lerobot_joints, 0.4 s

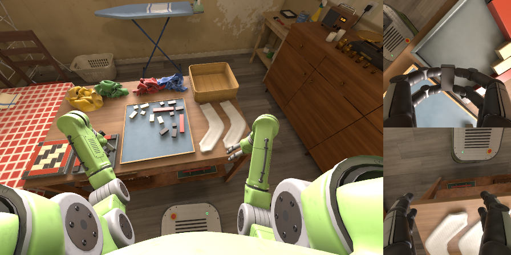R joints 18 -39 64 89 65 -154 -42, 359 -285 71, 0 0 -100, 0 100 0, 126, tips 18 -74 147, 18 74 147, -18 74 147, -18 -74 147. L joints 30 -1 36 79 116 153 -43, 441 408 53, 0 0 -100, 62 79 0, 20, tips 18 19 130, 18 -17 131, -18 -18 131, -18 18 131. Torso joints 688. Base. Camera 102 -5 741, 55 -4 -84, -8 -100 0
{"right_j1.pos": 17.5, "right_j2.pos": -38.8, "right_j3.pos": 64.4, "right_j4.pos": 89.4, "right_j5.pos": 65.1, "right_j6.pos": -153.8, "right_j7.pos": -42.5, "right_grip.pos": 100, "right_thumb_x.pos": 18.4, "right_thumb_y.pos": -73.8, "right_thumb_z.pos": 146.7, "right_index_x.pos": 18.4, "right_index_y.pos": 73.6, "right_index_z.pos": 146.7, "right_middle_x.pos": -18.4, "right_middle_y.pos": 73.7, "right_middle_z.pos": 146.7, "right_ring_x.pos": -18.4, "right_ring_y.pos": -73.7, "right_ring_z.pos": 146.7, "left_j1.pos": 30.3, "left_j2.pos": -0.8, "left_j3.pos": 36.4, "left_j4.pos": 79.1, "left_j5.pos": 115.7, "left_j6.pos": 153.1, "left_j7.pos": -42.8, "left_grip.pos": 16, "left_thumb_x.pos": 18.4, "left_thumb_y.pos": 19.1, "left_thumb_z.pos": 130.3, "left_index_x.pos": 18.4, "left_index_y.pos": -17.2, "left_index_z.pos": 130.7, "left_middle_x.pos": -18.4, "left_middle_y.pos": -17.7, "left_middle_z.pos": 130.5, "left_ring_x.pos": -18.4, "left_ring_y.pos": 18.4, "left_ring_z.pos": 130.8, "t1.pos": 687.5, "forward.pos": 0.0, "left.pos": 0.0, "turn_left.pos": 0.0}

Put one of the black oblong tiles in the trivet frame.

{"right_j1.pos": 17.5, "right_j2.pos": -38.8, "right_j3.pos": 64.4, "right_j4.pos": 89.4, "right_j5.pos": 65.1, "right_j6.pos": -153.8, "right_j7.pos": -42.5, "right_grip.pos": 100, "right_thumb_x.pos": 18.4, "right_thumb_y.pos": -73.8, "right_thumb_z.pos": 146.7, "right_index_x.pos": 18.4, "right_index_y.pos": 73.6, "right_index_z.pos": 146.7, "right_middle_x.pos": -18.4, "right_middle_y.pos": 73.6, "right_middle_z.pos": 146.7, "right_ring_x.pos": -18.4, "right_ring_y.pos": -73.6, "right_ring_z.pos": 146.7, "left_j1.pos": 36.6, "left_j2.pos": 6.8, "left_j3.pos": 30.1, "left_j4.pos": 77.0, "left_j5.pos": 117.3, "left_j6.pos": 150.8, "left_j7.pos": -29.5, "left_grip.pos": 5, "left_thumb_x.pos": 18.4, "left_thumb_y.pos": 15.0, "left_thumb_z.pos": 128.0, "left_index_x.pos": 18.4, "left_index_y.pos": -8.7, "left_index_z.pos": 126.8, "left_middle_x.pos": -18.4, "left_middle_y.pos": -8.3, "left_middle_z.pos": 126.0, "left_ring_x.pos": -18.4, "left_ring_y.pos": 8.1, "left_ring_z.pos": 126.1, "t1.pos": 687.6, "forward.pos": -0.2, "left.pos": 0.2, "turn_left.pos": 0.0}
